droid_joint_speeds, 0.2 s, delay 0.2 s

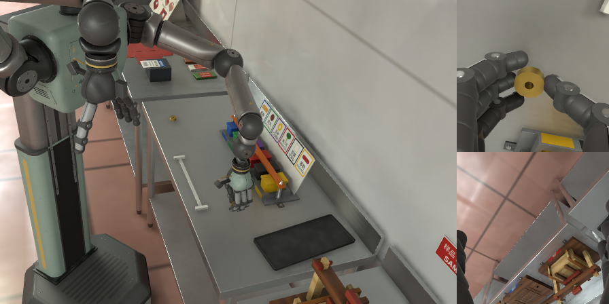R joints -14 146 35 102 -84 54 41, 455 -312 548, 0 0 -100, 0 100 0, 126, tips 0 -75 145, 23 74 147, 0 74 147, -23 74 147. L joints 75 25 -95 74 -75 -9 109, 577 158 60, 0 0 -100, -88 48 0, 23, tips 0 18 144, 23 -13 145, 0 -23 147, -23 -15 145. Torso joints 820. Base. Camera 1033 -917 1101, -35 74 -58, 86 49 11

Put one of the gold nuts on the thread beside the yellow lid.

[0.00, -0.01, 0.01, 0.02, 0.01, -0.01, 0.02, 0.00, 0.000, 0.000, 0.000, 0.000, 0.000, 0.000, 0.000, 0.000, 0.000, 0.000, 0.000, 0.000, 0.17, 0.13, -0.05, -0.34, -0.04, 0.24, 0.84, 0.93, 0.000, 0.000, 0.000, 0.000, 0.000, 0.000, 0.000, 0.000, 0.000, 0.000, 0.000, 0.000, 0.005, 0.000, 0.000, 0.00]
